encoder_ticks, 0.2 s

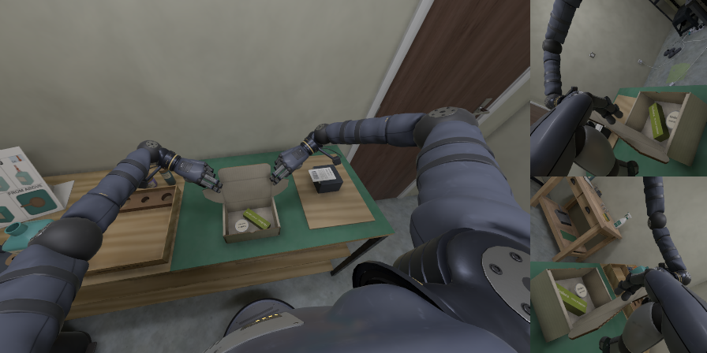R joints 90 55 -123 77 -13 65 47, 509 -246 206, 16 42 -89, -37 86 34, 64, tips 15 7 124, 24 87 126, 7 85 125, -10 40 66, -21 39 59. L joints 65 11 -65 40 119 -92 -118, 565 15 204, -4 -44 -89, 70 63 -34, 65, tips 15 -6 125, 24 -87 126, 6 -86 125, -10 -40 66, -21 -39 60. Torso joints 869. Base. Camera 122 -28 727, 60 -24 -76, -37 -93 0
3074,2669,648,2919,1904,2782,2581,64,15,7,124,24,87,126,7,85,125,-10,40,66,-21,39,59,2793,2178,1309,2509,3398,999,704,65,15,-6,125,24,-87,126,6,-86,125,-10,-40,66,-21,-39,60,869,0,0,2048

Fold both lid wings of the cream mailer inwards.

3053,2662,653,2905,1907,2780,2564,57,15,11,124,24,83,126,7,80,125,-10,40,66,-22,39,59,2784,2171,1309,2491,3391,1001,686,58,15,-10,125,24,-84,126,6,-81,125,-10,-40,66,-21,-39,59,869,0,0,2048
